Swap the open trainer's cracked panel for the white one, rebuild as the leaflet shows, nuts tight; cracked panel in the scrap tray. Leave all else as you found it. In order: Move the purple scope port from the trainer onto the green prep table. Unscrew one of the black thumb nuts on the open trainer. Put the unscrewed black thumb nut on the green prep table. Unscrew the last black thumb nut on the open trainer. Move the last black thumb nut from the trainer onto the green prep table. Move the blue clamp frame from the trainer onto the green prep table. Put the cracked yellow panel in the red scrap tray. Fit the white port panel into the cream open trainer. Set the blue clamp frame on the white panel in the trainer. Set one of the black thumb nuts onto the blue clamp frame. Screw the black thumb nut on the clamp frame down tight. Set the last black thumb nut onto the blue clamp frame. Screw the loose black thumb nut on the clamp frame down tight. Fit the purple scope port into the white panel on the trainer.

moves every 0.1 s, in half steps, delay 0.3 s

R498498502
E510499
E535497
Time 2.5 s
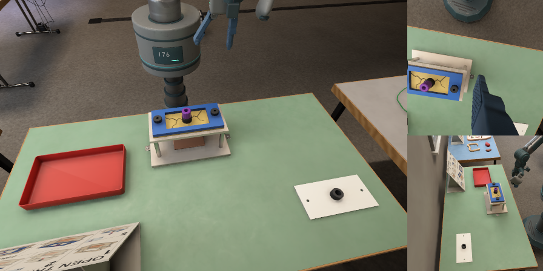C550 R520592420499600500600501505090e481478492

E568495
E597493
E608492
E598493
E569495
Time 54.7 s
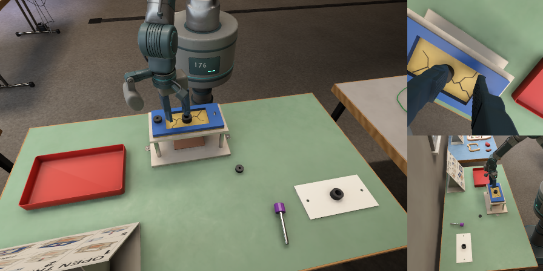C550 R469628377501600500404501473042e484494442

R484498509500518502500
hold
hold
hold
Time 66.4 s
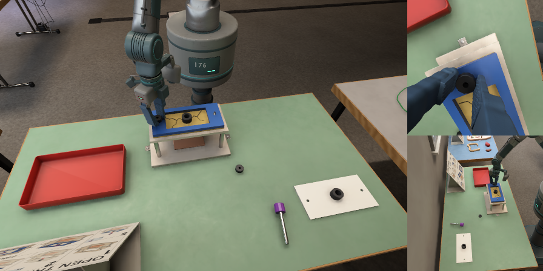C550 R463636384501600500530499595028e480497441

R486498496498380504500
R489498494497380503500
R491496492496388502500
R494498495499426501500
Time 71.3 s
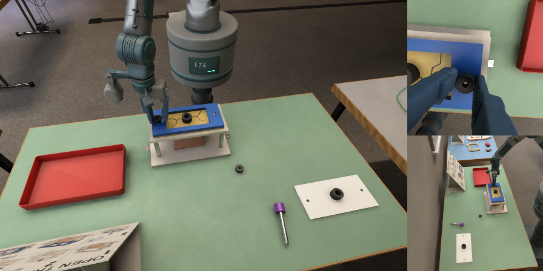C550 R458636380500600500401500488028e479499439

R513498492500380500500
R514498495498380501500
R515498498498380501500
R515498502500380500500
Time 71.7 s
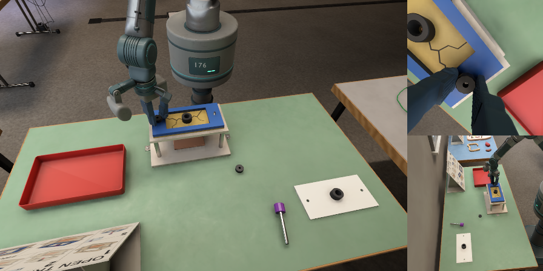C550 R459636378500600501442500419028e480500438

R516498505500380500500
R515498508500380500500
R513498511500380500500
R511498513500382500500
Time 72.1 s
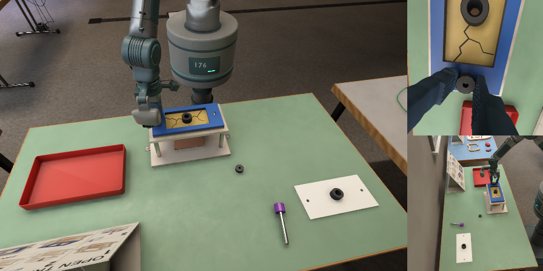C550 R462636377499600500522500402028e481499438

R509498514500382500500
R506498515500380500500
R503498516501380502500
R499498516500380502500
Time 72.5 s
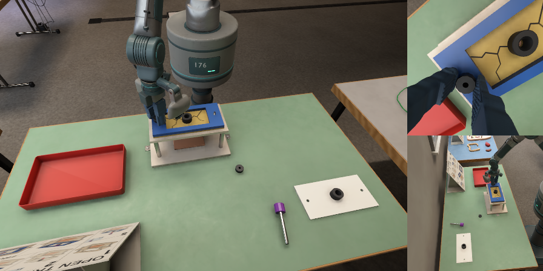C550 R464636379500600500587500450028e482498439

R498498516502380502500
R495498515502380502500
R492498514501380503500
R489498512500380503500
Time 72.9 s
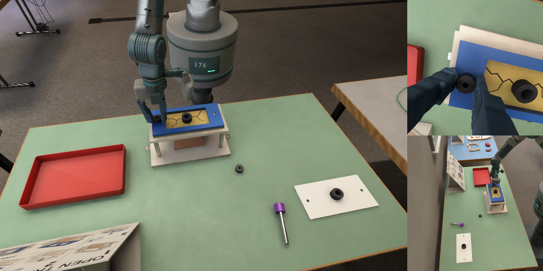C550 R465636382500600499595500531028e482497440

R488498508500380503500
R487498505498380504500
R486498502497380503500
R486498499498380504500
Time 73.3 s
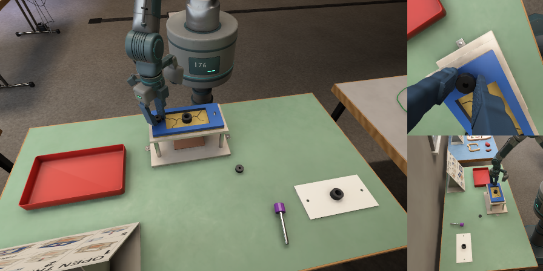C550 R463636384501600500540499591028e481497441

R488498497498380504500
R489498494497382503500
R491498492497388501500
R496498496499426501500
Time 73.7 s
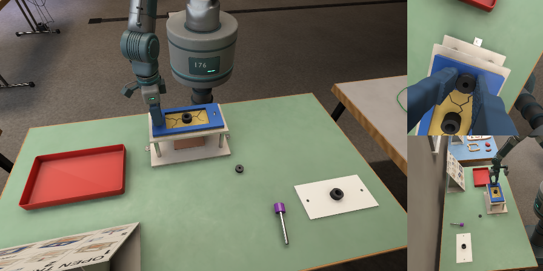C550 R460636384501600501459500591028e479497441

R499498498
hold
hold
R500498504498508501510
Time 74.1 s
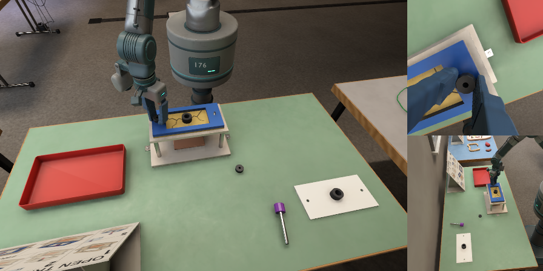C550 R458636383500600501413500549028e479498440

R501498506498522501500
R503498512500558500500
R507498515499596498500
R513496513499616498500
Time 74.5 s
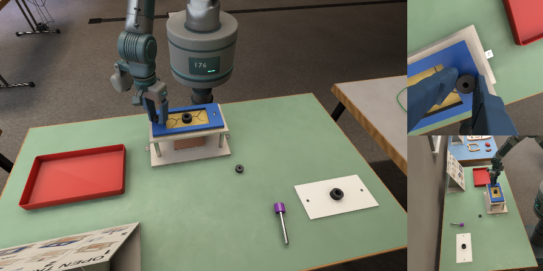C550 R458636383500600500416500554029e479498441

R518496510500620500500
R520498506500620500500
R520498502500620500500
R520498499500620498500
